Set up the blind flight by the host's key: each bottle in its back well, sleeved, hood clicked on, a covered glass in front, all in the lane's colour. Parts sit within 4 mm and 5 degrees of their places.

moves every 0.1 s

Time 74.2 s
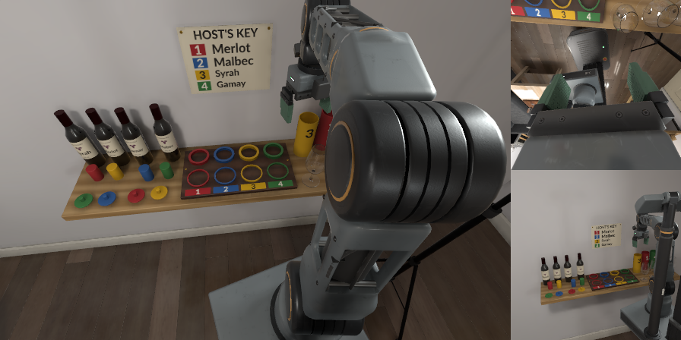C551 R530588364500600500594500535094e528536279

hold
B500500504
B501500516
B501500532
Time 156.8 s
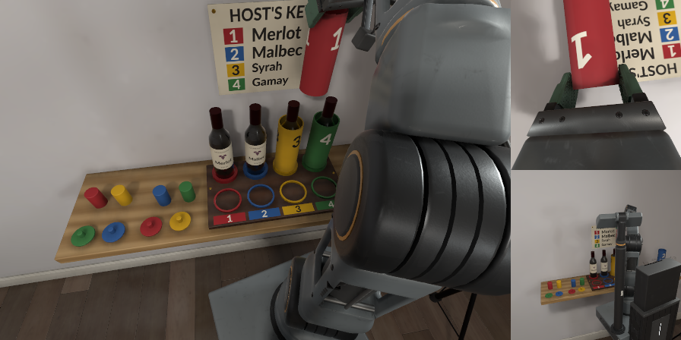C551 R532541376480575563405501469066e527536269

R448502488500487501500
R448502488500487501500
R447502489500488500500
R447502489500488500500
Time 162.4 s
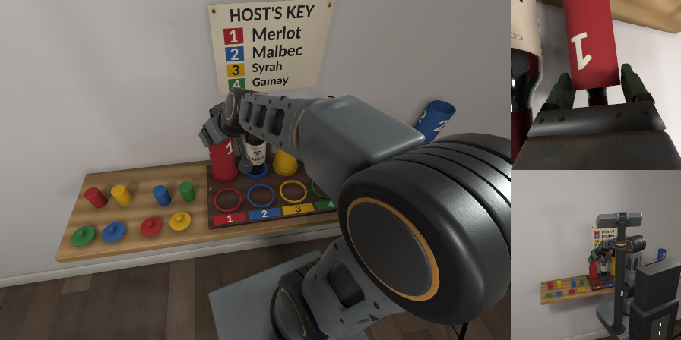C551 R476603364459575552422500438074e529536266

R500484500
R500473500
R502463501
R509456502
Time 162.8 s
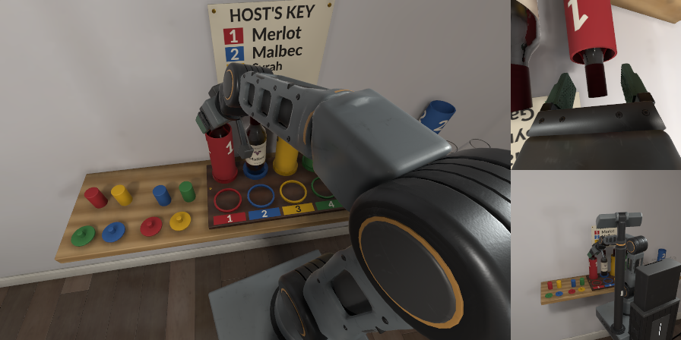C551 R477589365459575552422501438074e531536263

R519454503
R531461505500501500500
R542472506500503500500
R549486507500505500500
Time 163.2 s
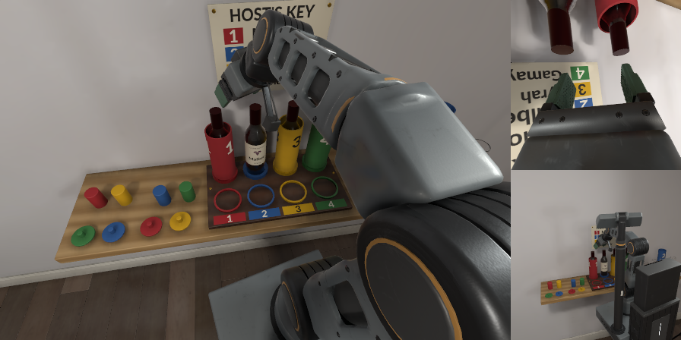C551 R492574366460574554420500440074e531537258

R552496508500506500500
R554501509500507500500
R555503509500509500500
R555503508500510499500
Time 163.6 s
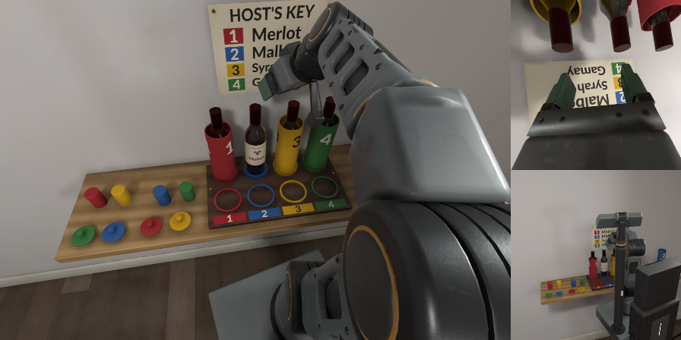C551 R516574370466574558414500450074e527537256

R555503509500510499500
R555504509500509499500
R555504509500509500500
R555504508500510500500
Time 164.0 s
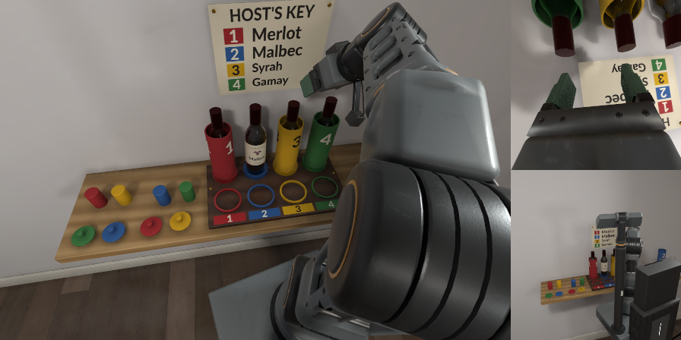C551 R540575373474574562408500462074e524537262

R555503508500510499500
R556503509500510499500
R556504509500510500500
R556504508500510500500
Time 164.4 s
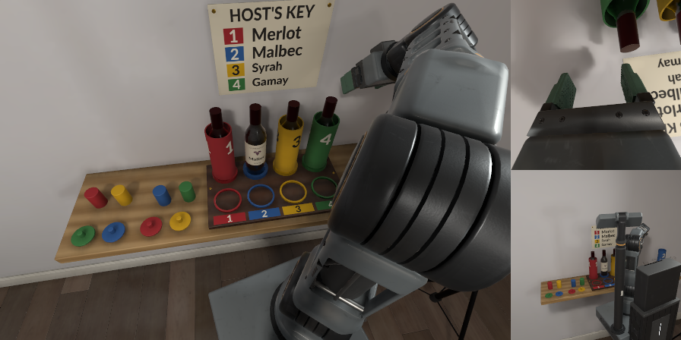C551 R565576376484574565403500475074e527536271

R555504508500510499500
R555504509500510499500
R556504509500510500500
R556503508500510500500
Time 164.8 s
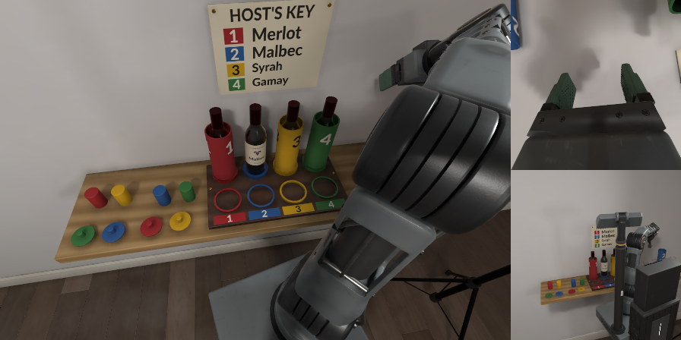C551 R589576379493575566401500490074e536537281

R555503508500510499500
R555504508500510499500
R556504508500509500500
R556505508500508500500
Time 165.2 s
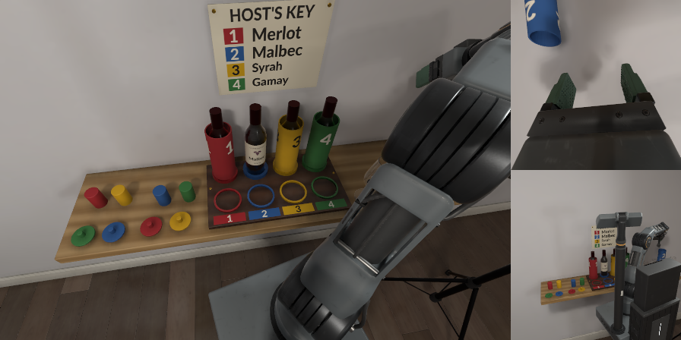C551 R614577382502575566400500503074e548541291

R554508508500507499500
R551516508500506499500
R546525507501504500500
R535534506501503500500
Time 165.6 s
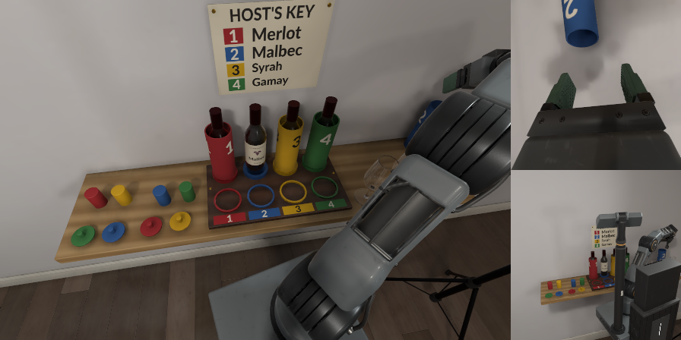C551 R635585384507575566401500510074e563550299

R522539504
R510531502
R504520501
R501510500
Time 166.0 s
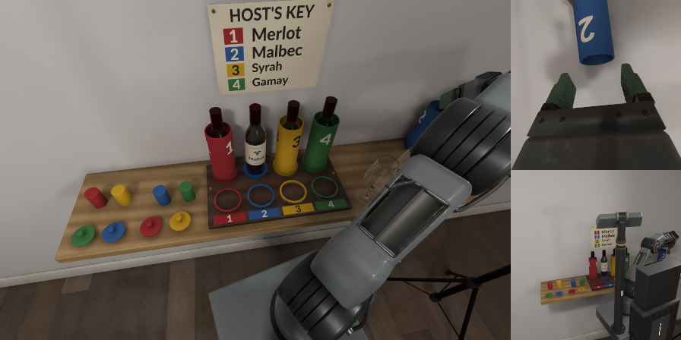C551 R639597385508574566401500511074e568554302

hold
hold
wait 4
R499504503
R498508506
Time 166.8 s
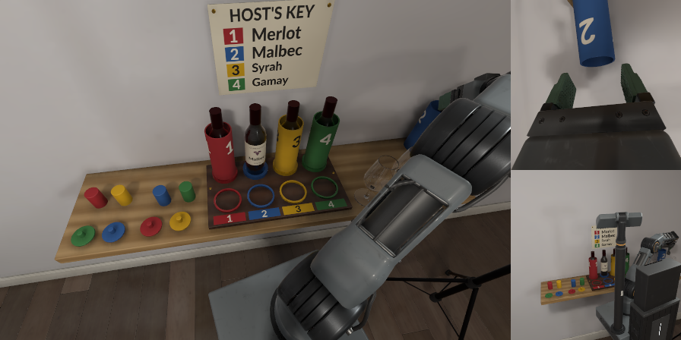C551 R639598386508574566401501511074e568555302

R499515512
R501519517
R502520518
R502516515
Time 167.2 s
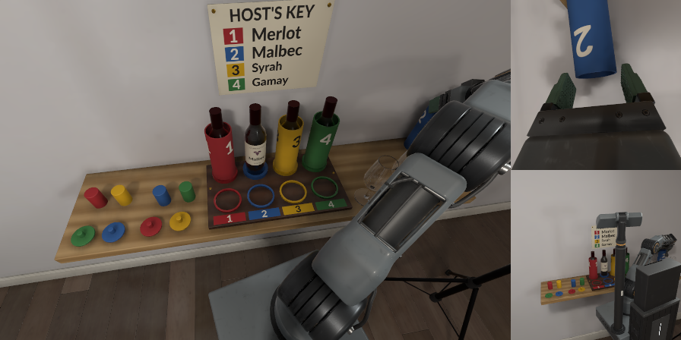C551 R639605392508574566401500511074e570559306

R501512510
R500508507
R500504504
hold
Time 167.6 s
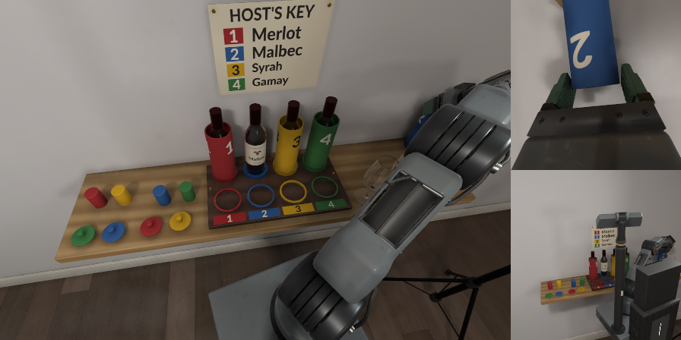C551 R640609396508574566401500511074e571562309

hold
R500499500500500500460
R500500500500500500460
R500500500500500500460
hold
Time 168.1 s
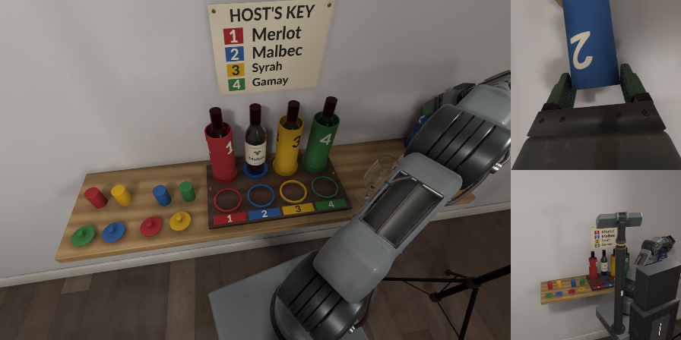C551 R640609396508574566401500511072e571562309

R500499500500500500460
R500500500500500500490
R500500500500500500490
R500500500500500500490
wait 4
R500493500
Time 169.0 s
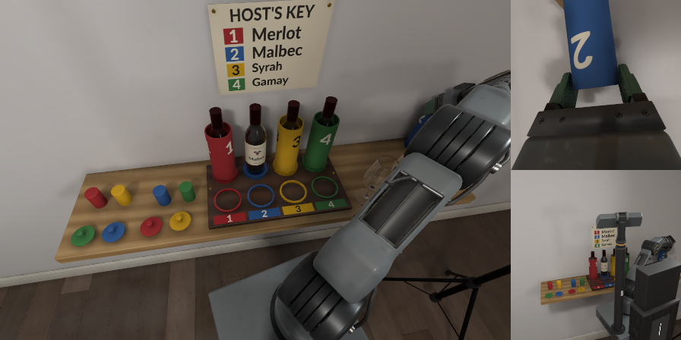C551 R640609396508574566401500511066e571562309

R500485500
R499475500
R499466500
R500456499
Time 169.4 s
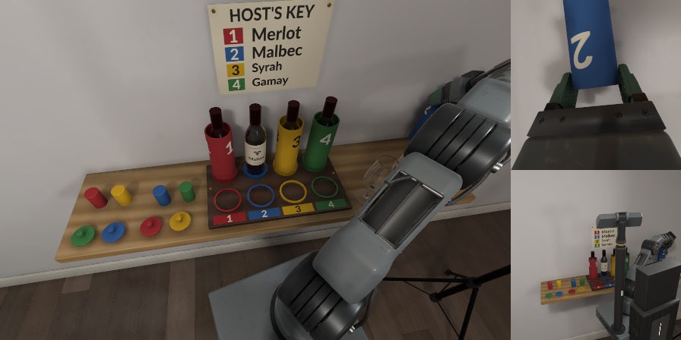C551 R640599396508574566401501511066e571561308

R499449497
R497447492500499500500
R495450485
R491460473500499500500
